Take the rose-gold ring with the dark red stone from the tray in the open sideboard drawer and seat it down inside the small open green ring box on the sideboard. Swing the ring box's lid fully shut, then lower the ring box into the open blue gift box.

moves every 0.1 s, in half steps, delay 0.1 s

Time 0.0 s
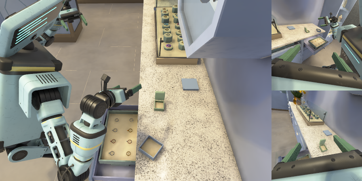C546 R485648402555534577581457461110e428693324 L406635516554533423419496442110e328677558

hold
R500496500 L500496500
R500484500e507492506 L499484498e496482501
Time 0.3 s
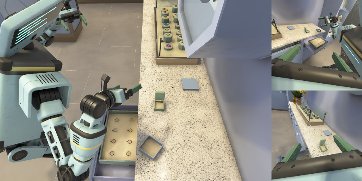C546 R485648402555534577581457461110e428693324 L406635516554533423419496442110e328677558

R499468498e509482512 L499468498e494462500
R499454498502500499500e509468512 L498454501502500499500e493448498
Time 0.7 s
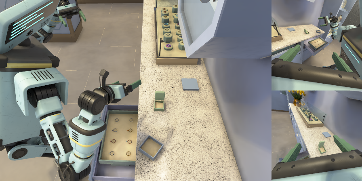C546 R485640401555533577581457461110e430689326 L406627516554534423419497442110e327670558

R498450501499500498500e509456505 L499450498499500498500e494448496
R500452500e504458505 L499452498e491450495
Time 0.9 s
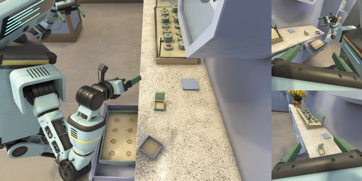C546 R485634401555532577581456461110e432684327 L406621516554534423419497442110e327663558

R499456498e501460504 L498454501e491448493
R499454498e501458504 L500452500502500499500e493446492
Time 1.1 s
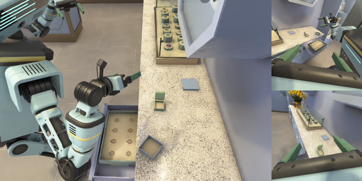C546 R485629401555532577581456461110e433679327 L405615516554533423419497442110e326658557

R500458500e499460503 L499458498e492448490
R500456500e499458503 L499456498e489446489
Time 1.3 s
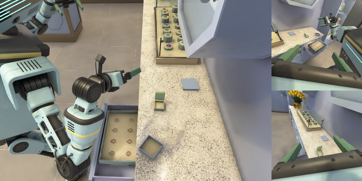C546 R485624401555532577581456461110e433674328 L405610516554533423419498442110e325652557

R500460500e496460501 L500460500e489448487
R500464500e494460502 L501464502e488450485
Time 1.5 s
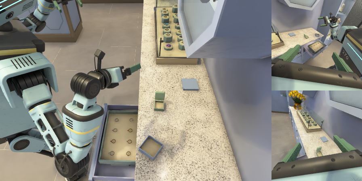C546 R485619401555532577581456461110e433670328 L405606516554534423419498442110e324646555

R503478501499500503500e488470503 L503480503499500503500e485460482
R503494503e491482504 L506498504497500503500e486476486
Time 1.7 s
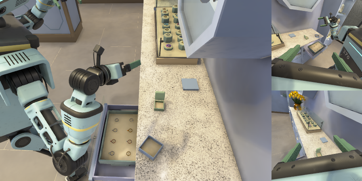C546 R485616401555532577581456461110e432665328 L405603516554534423419498442110e323640554

R503504503499500503500e494494502 L506506504e493494494
hold
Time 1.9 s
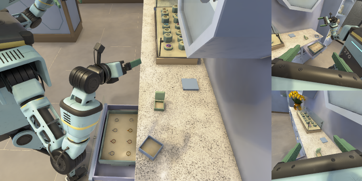C546 R485616401555533577581457461110e431663329 L406603516554533422419496442110e321637552

hold
hold
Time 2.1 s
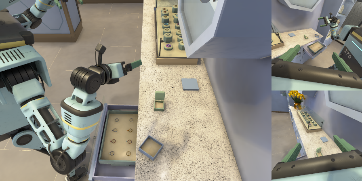C546 R485616402554534577582457461110e431664329 L406603517554533422419496442110e321638552

R497504499500502500460
R498536494497508508460
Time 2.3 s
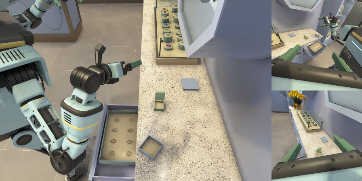C546 R485616401555534577581457461110e431663329 L406603516554533423419496442110e321638552

R500574489496516517460
R500598483494522524470
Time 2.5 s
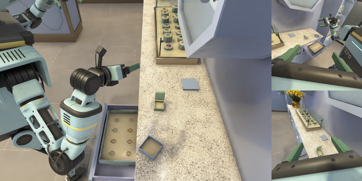C546 R485621401556537574581459459087e429665329 L406603516554533423419496442110e321638552

R497610482493526526500
R495614481494528528500
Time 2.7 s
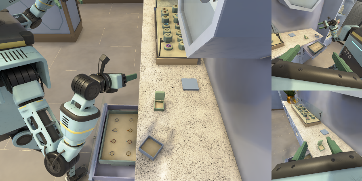C546 R485632399559544568581466452065e423670329 L406603516554533423419496442110e321638552

R492612480494528528500
R490610480494526528500
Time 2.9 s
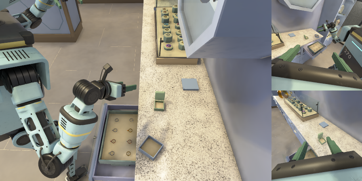C546 R484645397561551561579473444065e416674329 L406603516554533423419496442110e321638552

R486608482492526529500
R484606481492526529500
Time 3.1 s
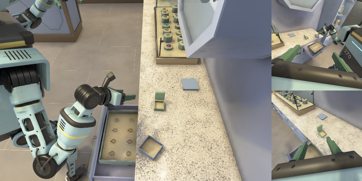C546 R483657395560559554575480437065e409677330 L406603516554533423419496442110e321638552

R479602480493526526500
R476602482494524524500
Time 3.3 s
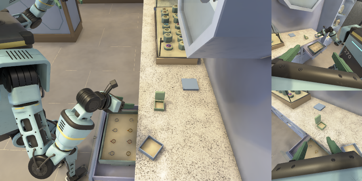C546 R481668392559567546571486431065e403679330 L406603516554533423419496442110e321638552

R473604481494522522500
R469606480495518519500
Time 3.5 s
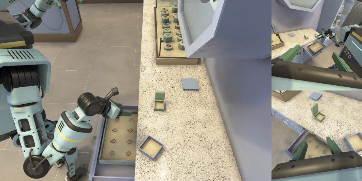C546 R479679390557572540565490425065e397681332 L406603516554533423419496442110e321638552

R465608482495518519500e427516522
R460604481495518519500e430514525
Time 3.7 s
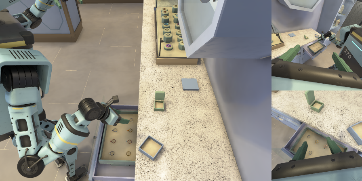C546 R475690388554577534561493421065e389683333 L406603516554533423419496442110e321638552

R458604480495518519500e432510524
R453600480497516519500
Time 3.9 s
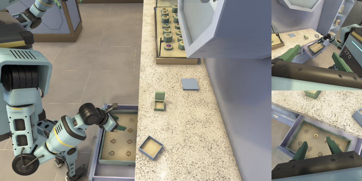C546 R471702386550581529555496417065e382684336 L406603516554533423419496442110e321638552

R452592482496516517500
R458576486497514514500
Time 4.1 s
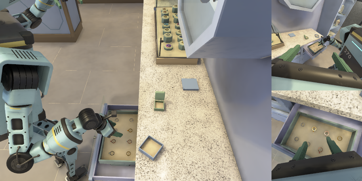C546 R466712384546585525551498414065e375685338 L406603516554533423419496442110e321638552

R470554490497510510500
R484528493498506505500
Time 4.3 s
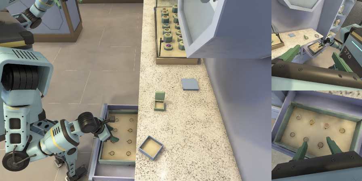C546 R462720382544587522546499411065e369685340 L406603516554533423419496442110e321638552

R495508498499502503500
hold
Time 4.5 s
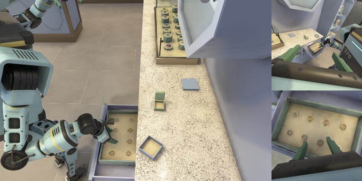C546 R460722382543588521545499411065e367685341 L406603516554533423419496442110e321638552

R500500500
R500500500
hold
R502500499500500500471
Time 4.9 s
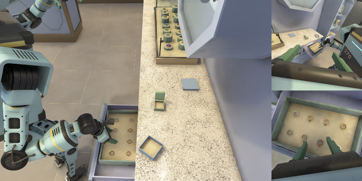C546 R460722382543588521545499411065e367685341 L406603516554533423419496442110e321638552

R504510494500494500500
R505520490501490502500
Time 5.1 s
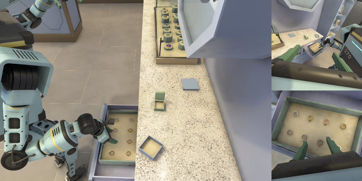C546 R460722382543588521545499411056e367685341 L406603516554533423419496442110e321638552

R505522490501490502500
R504520494500492500500
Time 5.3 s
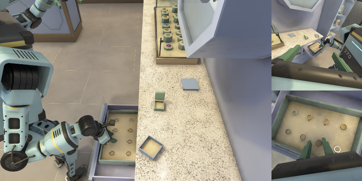C546 R461724381541588522548500412036e368684339 L406603516554533423419496442110e321638552

R501516497
R500512500
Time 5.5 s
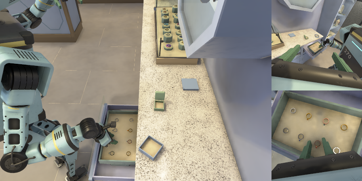C546 R461726380540588524551500414036e369684338 L406603516554533423419496442110e321638552

R500508500
hold
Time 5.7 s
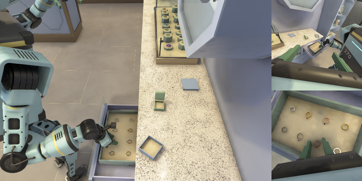C546 R461728380540588524551500414036e368684338 L406603516554533423419496442110e321638552

hold
R500500500500500500478
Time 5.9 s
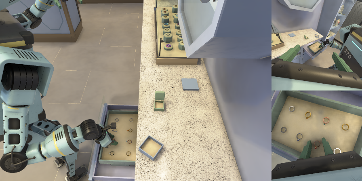C546 R461728380540588524551500414036e368684338 L406603516554533423419496442110e321638552

hold
hold
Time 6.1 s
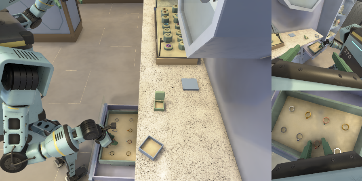C546 R461728380540588524551500414026e368684338 L406603516554533423419496442110e321638552

hold
hold
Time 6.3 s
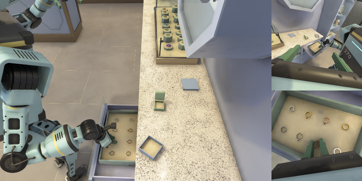C546 R461728380540588524551500414019e368684338 L406603516554533423419496442110e321638552

hold
R514472514500506500500
R529442525500514500500
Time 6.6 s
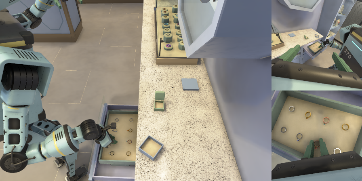C546 R462728380540588523551500414019e368684338 L406603516554533423419496442110e321638552

R541424533500518500500
R542418537500520500500
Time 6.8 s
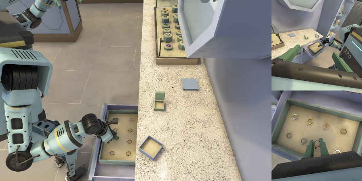C546 R465720383542588521546500411019e372686340 L406603516554533423419496442110e321638552

R543414539500522500500
R544414536501522502500e607510516
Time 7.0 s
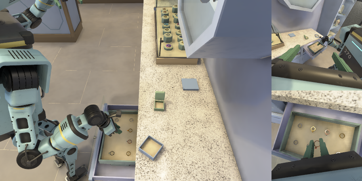C546 R470711387544588518539500408019e380689344 L406603516554533423419496442110e321638552

R549416537501522502500e629486488
R553420537500522500500e640468479
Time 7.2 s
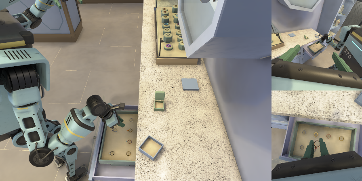C546 R475702391545588515531500405019e391690346 L406603516554533423419496442110e321638552

R560426539500524500500e646456488
R565438541500524500500e639446499
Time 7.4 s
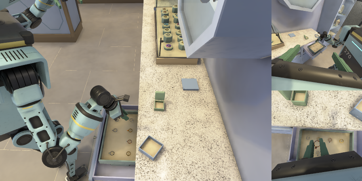C546 R481694396546588511522500403019e406687344 L406603516554533423419496442110e321638552

R576450541500522500500e629436505
R586464539500522500500e617430508
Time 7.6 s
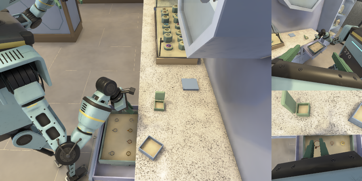C546 R488688400547588506514500401019e421682344 L406603516554533423419496442110e321638552

R587482535502520499500e596432510
R583496532502518499500e576438513
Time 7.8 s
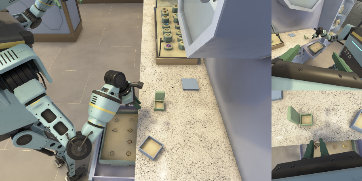C546 R498685404547588502505499400019e434674345 L406603516554533423419496442110e321638552

R570504524502514499500e555452515
R554508517502508499500e537468513
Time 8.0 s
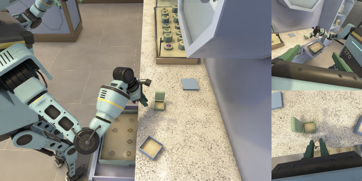C546 R506685407547588499499499400019e443667347 L406603516554533423419496442110e321638552

R528508511502504499500e518486508
hold
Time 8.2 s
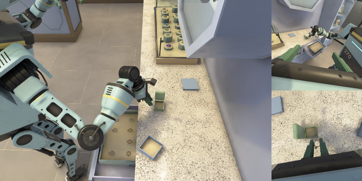C546 R511686409547588498496499400019e447663348 L406603516554533423419496442110e321638552

R500500500
hold
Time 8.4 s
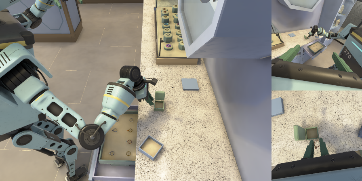C546 R511686409547588498496500400019e448663349 L406603516554533423419496442110e321638552

hold
hold
R531508514500504500500e520484518
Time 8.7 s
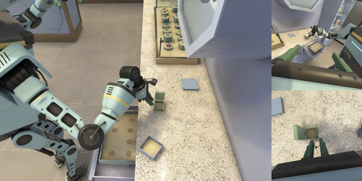C546 R511686409547588498496500400019e448663348 L406603516554533423419496442110e321638552

R560516526500508500500e537472533
R560524522500508500500e531474531
